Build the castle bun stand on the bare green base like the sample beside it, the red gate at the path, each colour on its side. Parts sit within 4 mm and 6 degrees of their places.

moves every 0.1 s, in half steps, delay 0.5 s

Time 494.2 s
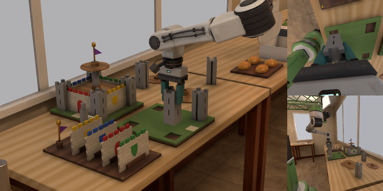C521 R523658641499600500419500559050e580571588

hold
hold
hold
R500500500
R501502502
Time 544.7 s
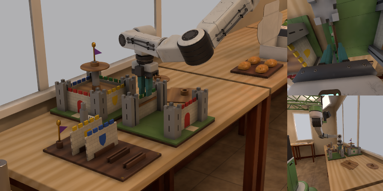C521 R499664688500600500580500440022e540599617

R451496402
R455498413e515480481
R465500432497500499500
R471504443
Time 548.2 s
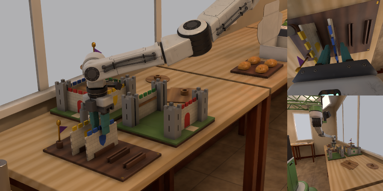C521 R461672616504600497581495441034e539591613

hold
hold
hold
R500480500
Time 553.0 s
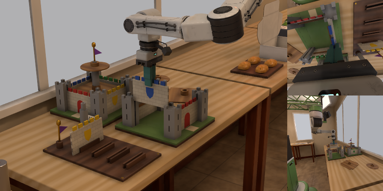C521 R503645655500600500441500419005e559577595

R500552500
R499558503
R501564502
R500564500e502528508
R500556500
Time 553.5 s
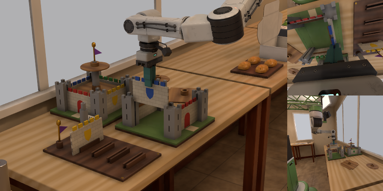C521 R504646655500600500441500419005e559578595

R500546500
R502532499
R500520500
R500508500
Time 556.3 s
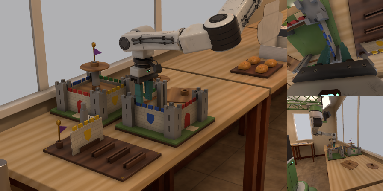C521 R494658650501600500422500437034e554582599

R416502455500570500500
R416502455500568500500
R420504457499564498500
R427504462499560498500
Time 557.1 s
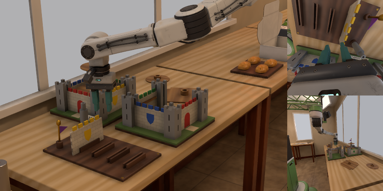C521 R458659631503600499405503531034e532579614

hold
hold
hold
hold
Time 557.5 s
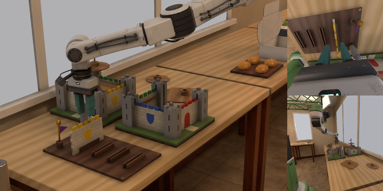C521 R447660625504600498419504558034e525580623

hold
R503514505
R508528510
R507538508
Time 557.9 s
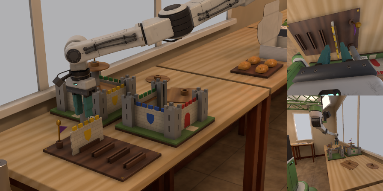C521 R447660625504600498419504559034e525580623

R504540503
R501540502
R500534500
R501520502
R501506502499502503500
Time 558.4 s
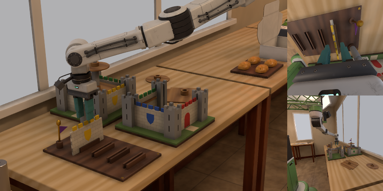C521 R448665626504600498419504559034e525583624

hold
R499498498500500500466
R500500500
hold
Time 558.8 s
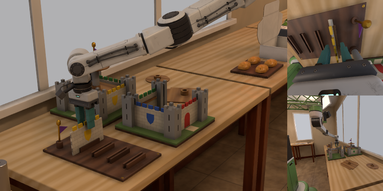C521 R448672627504600498419504559034e524587627

hold
hold
hold
hold
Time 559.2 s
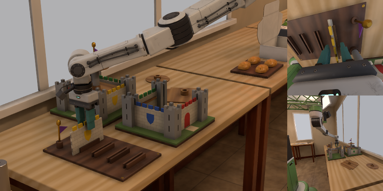C521 R448672627503600498419504559034e524587626

hold
hold
hold
R500480500e500482491
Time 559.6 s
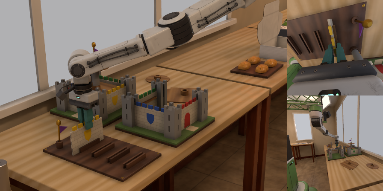C521 R448672627503600498419504559006e525587626

R501458502
R507438505500496500500
R519428515500488500500
R540416531500478500500
R559412545500470500500e542444439
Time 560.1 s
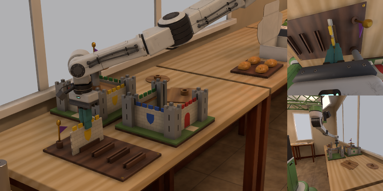C521 R448671627503600498419504559005e525586626

R571412555501464502500
R576416559500460500500
R581426565500456500500
R586440569502454499500e534468470
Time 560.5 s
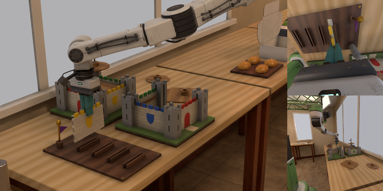C521 R452656630503600497415504552005e529577616

R592456573502452499500e533472473
R597472577500448500500
R599486578500446500500
R599492578501446502500e511502494
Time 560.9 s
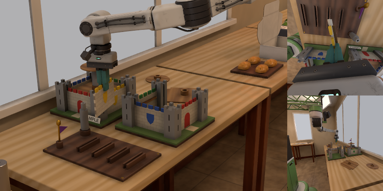C521 R466640641502600497405502530005e537569607

R599494581503446501500e504502498
R600494582502446499500
R599496581502448499500
R599496581500448500500
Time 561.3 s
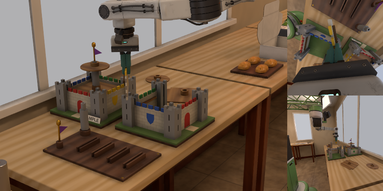C521 R486632657501600498400501494005e544563602

R598496579501448502500
R591500575501450502500e455522538
R575510562502458499500e458524539
R556522544502470499500
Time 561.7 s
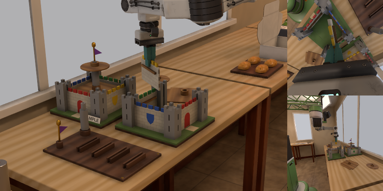C521 R507631673501600499410500456005e545564601

R531532524502482499500
R512534509
R502522504
R500508500
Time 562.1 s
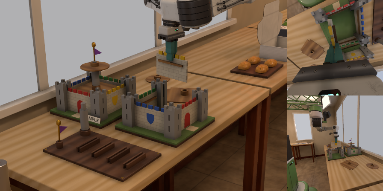C521 R528631691500600499434499425005e535569609

hold
hold
hold
hold
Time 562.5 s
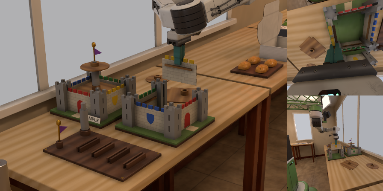C521 R532637694500600500441500420005e534574611

hold
R500500500
R500504500
R500506500
R500508500
R500510500
R500512500
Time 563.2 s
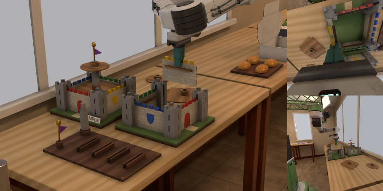C521 R532638694500600500440500420005e534575611

R500512500
R502510499
R502510499
R500510500
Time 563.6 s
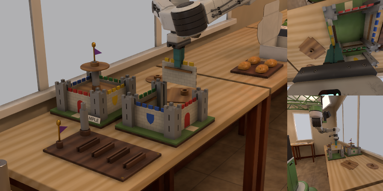C521 R532640694500600500440500420005e534576611

R500510500
R500510500
R500508500
hold
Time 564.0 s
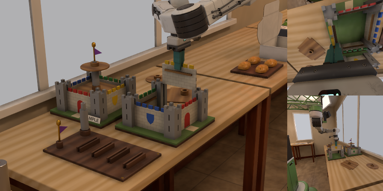C521 R532642694500600500440500420005e535578611

hold
R500516500
R500538500
R500554500
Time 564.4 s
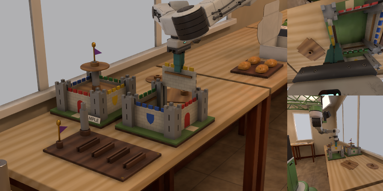C521 R532644694500600500440500420005e535579611

R503560501
R500562500e506528506
R500562500
R500556500
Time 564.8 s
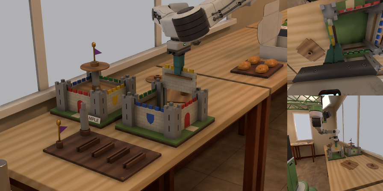C521 R532647694500600500440500420005e535580611

R502546499
R502532499
R500520500
hold
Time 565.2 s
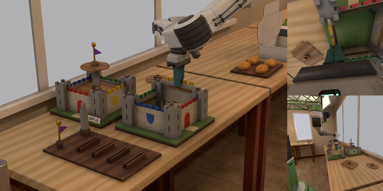C521 R532662694500600500440500420005e537588613

R500502500
hold
hold
R500500500
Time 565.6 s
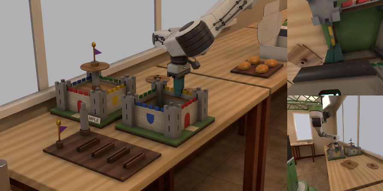C521 R532670694500600500440500420005e539592613

hold
hold
hold
R500500500500500500517
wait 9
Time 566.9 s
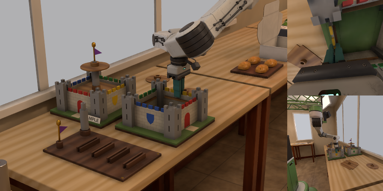C521 R532670694500600500440500420018e539592613

R500480500
R501462502500500500540
R503450505
R503450514500502500500
R507462537500506500500
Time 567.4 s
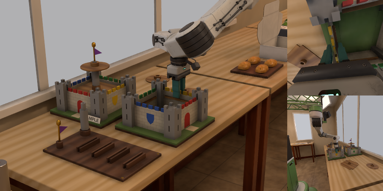C521 R532670694500600500440500420022e539592613

R512480564500508500500
R518500591500512500500
R520516608500516500500
R523530613500516500500e443542625
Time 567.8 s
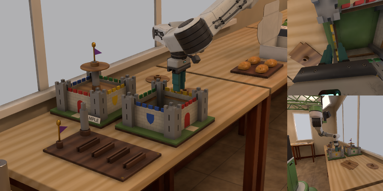C521 R532661695500600500440500420022e537589614

R523536613500516500500
R522540611500516500500
R523544608500514500500
R520544603501514502500
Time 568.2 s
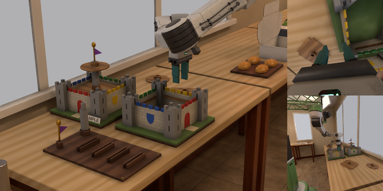C521 R535659710500600500435500424051e528592625

R518538591503514501500
R513528570503510501500
R508520548500506500500e500506550
R504510525
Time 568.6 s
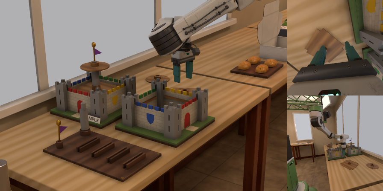C521 R540669737500600499425500434062e517603658

hold
hold
hold
R500500500
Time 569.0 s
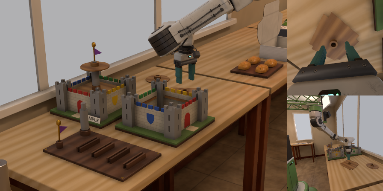C521 R543675751500600500421500439062e517608672

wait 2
R496516502
R496536505
R497550506
R497552506
R499548503
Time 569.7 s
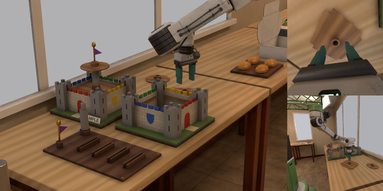C521 R543676753500600500420500440062e517608676

R500540500
R500522500
hold
R500500500
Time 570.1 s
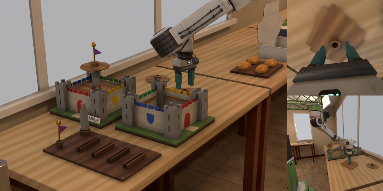C521 R542684754500600499420500440062e519610676

R500500500503500501465
hold
R500498500500500500500
hold
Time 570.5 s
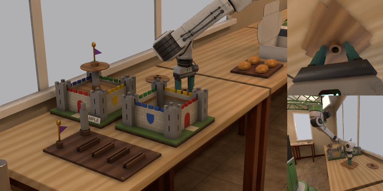C521 R542691755500600499420500440062e522614677

R500500500
hold
hold
hold
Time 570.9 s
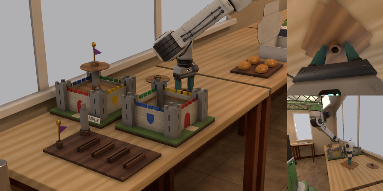C521 R542691755500600500420500440052e522614676

hold
R502500499500500500490
hold
hold
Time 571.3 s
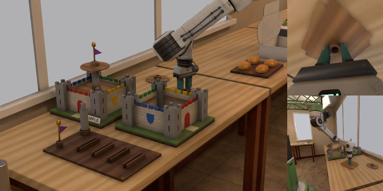C521 R542691755500600500420500440034e522614676

R500500500
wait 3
R500478500e489486501
R499452498
R498420492500502500500
R496396484500504500500
R488384466500506500500e468444467
R482386446500510500500e469438448
R476400422499514498500e478438423
R472416406499516498500e490440403
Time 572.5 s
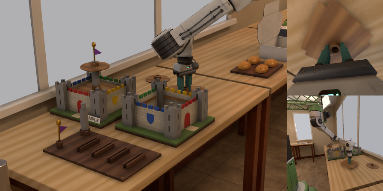C521 R542684754500600500420500440034e519610675

R467438390498518501500e506442385
R464458380498520501500e523444367
R461474375499522498500e542448361
R460484373499522498500e558450364
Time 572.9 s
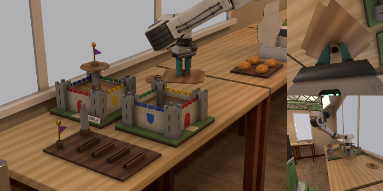C521 R539660745500600501417500445034e513598664

R461488375500522500500e569446369
R461488375500522500500
R461488375500522500500
R464490380498522501500
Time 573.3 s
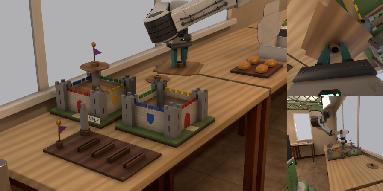C521 R532648722500600500410500457034e518586637

R470502400498518501500
R478516426500514500500
R487530459
R494536485
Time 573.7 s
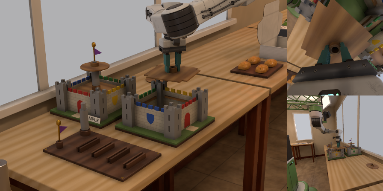C521 R524646695500600501404500473034e535575610

R499524498
hold
hold
hold
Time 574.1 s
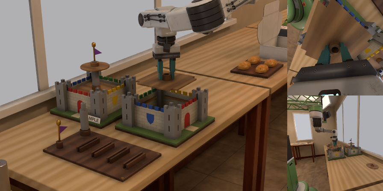C521 R519647677500600500401500484034e546571601

hold
hold
hold
R500500500
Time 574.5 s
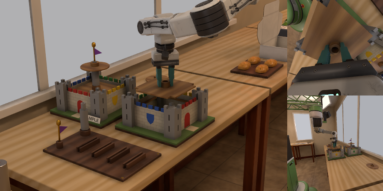C521 R518652675500600500401500484034e548573600

R501504502
R501506502
R500508500
R500510500
R500512500
R500510500
R502510499
R502510499
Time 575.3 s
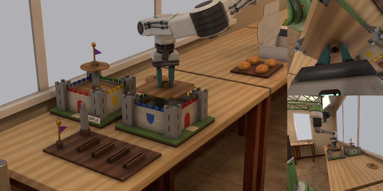C521 R518653675500600500401500484034e548574600

R500510500
R500510500
R501510502
R500510500
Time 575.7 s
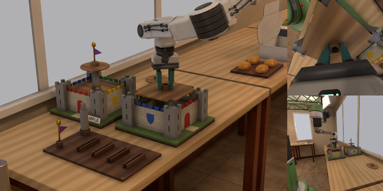C521 R518655675500600500401500484034e548575601

R500510500
R500510500
R500510500e496498502
R500510500
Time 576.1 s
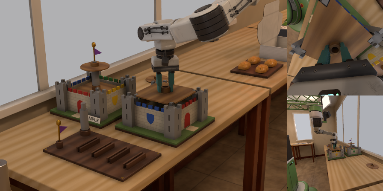C521 R518658675500600500401500484034e548577601

R500510500
R502510499
R500510500
R500510500
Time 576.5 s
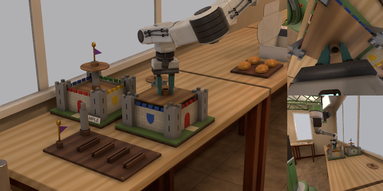C521 R518661675500600500401500484034e548578601

R501510502
R500510500
R500510500
R500510500
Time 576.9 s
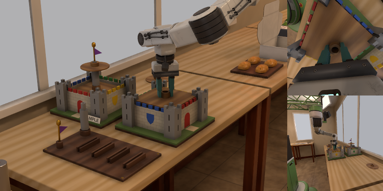C521 R518663675500600500401500484034e548579602

R502510499
R502510499
R500510500
R500510500
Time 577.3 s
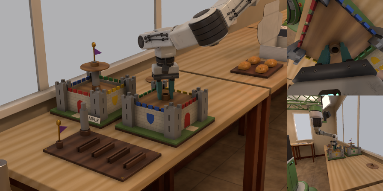C521 R518666675500600500401500484034e548581602

R500510500
hold
hold
R500500500500502500518
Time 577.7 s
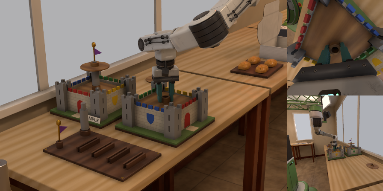C521 R518668675500600500401500484034e548582602

hold
hold
hold
hold
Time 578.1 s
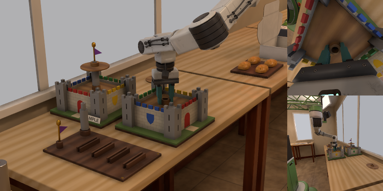C521 R518670675500600500401500484034e548583603

hold
hold
hold
R500480500
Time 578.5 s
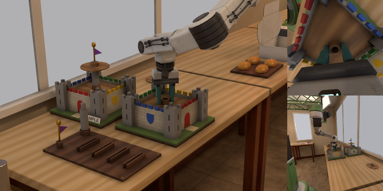C521 R518670675500600500401500485048e548583603

R498458501500500500504
R489442504
R472438506
R440444512
R411458517
